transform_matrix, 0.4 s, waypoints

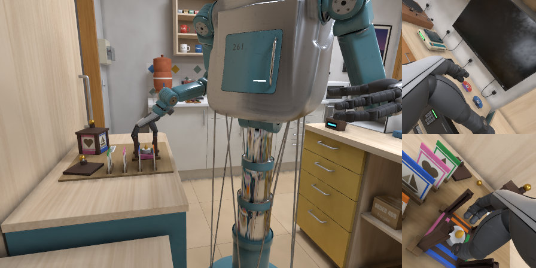R 207 -433 71, 0 0 -100, 79 -61 0, 51, tips 15 14 124, 24 80 125, 6 80 126. L 327 307 326, 29 -95 -15, -94 -31 16, 96, tips 15 12 123, 21 -106 124, 4 -106 125. Base. Camera 834 395 375, -75 -62 -25, -64 77 1
right matrix: 0.615 0.789 0.004 0.207 0.789 -0.615 0.003 -0.433 0.005 0.001 -1.000 0.071; gripper: 0.051; thumb: 0.015 0.014 0.124; index: 0.024 0.080 0.125; middle: 0.006 0.080 0.126
left matrix: 0.203 -0.936 0.288 0.327 -0.095 -0.312 -0.945 0.307 0.975 0.164 -0.152 0.326; gripper: 0.096; thumb: 0.015 0.012 0.123; index: 0.021 -0.106 0.124; middle: 0.004 -0.106 0.125
base: 0.000 0.000 0.000

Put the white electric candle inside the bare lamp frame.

right matrix: 0.615 0.789 0.001 0.207 0.789 -0.615 -0.004 -0.433 -0.002 0.003 -1.000 0.043; middle: 0.006 0.080 0.125
